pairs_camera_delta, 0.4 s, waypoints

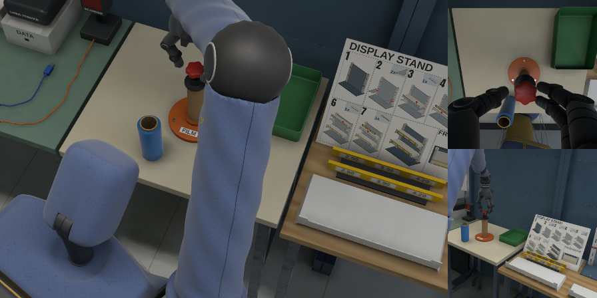R -74 -201 1575, -3 53 85, 92 35 -19, 52, tips 0 -38 176, 15 37 178, -15 36 178. Camera 1445, 2 -54 -84

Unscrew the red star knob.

position x=+0 y=+0 z=+0 rotation rx=-1.6 ry=+26.9 rz=+42.0 grip=-1 index index_x=+0 index_y=+0 index_z=+0 middle middle_x=+0 middle_y=+0 middle_z=+0
